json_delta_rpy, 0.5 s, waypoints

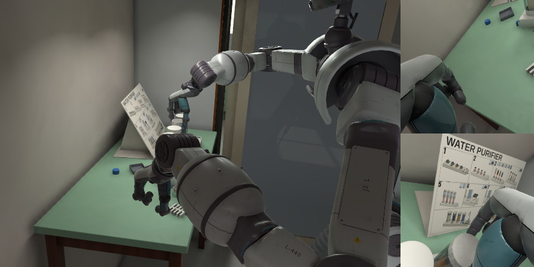R 631 -340 203, 0 0 -100, 81 -59 0, 38, tips 21 18 153, 22 97 155, 9 56 79. L 561 251 134, 0 0 -100, -85 53 0, 18, tips 24 -31 133, 25 -86 136, 9 -54 93. Base. Camera 315 1028 663, 15 -93 -34, -98 -18 6

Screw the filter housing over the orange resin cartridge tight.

{"right": {"position": {"x": 0.2, "y": -1.7, "z": 0.2}, "rotation": {"roll": 0.8, "pitch": -0.5, "yaw": 50.4}, "grip": 0.34, "thumb": {"thumb_x": 0.3, "thumb_y": -2.0, "thumb_z": 0.0}, "index": {"index_x": -0.1, "index_y": 1.4, "index_z": 0.0}, "middle": {"middle_x": 0.0, "middle_y": -1.0, "middle_z": 8.2}}, "left": {"position": {"x": 0.3, "y": -0.1, "z": 0.1}, "rotation": {"roll": 0.1, "pitch": 0.0, "yaw": 0.0}, "thumb": {"thumb_x": 0.4, "thumb_y": 0.1, "thumb_z": 0.0}, "index": {"index_x": -0.2, "index_y": 0.6, "index_z": -0.7}, "middle": {"middle_x": 0.0, "middle_y": 0.0, "middle_z": 0.1}}, "base": {"forward": -0.1, "left": 0.0, "turn_left": 0.0}}
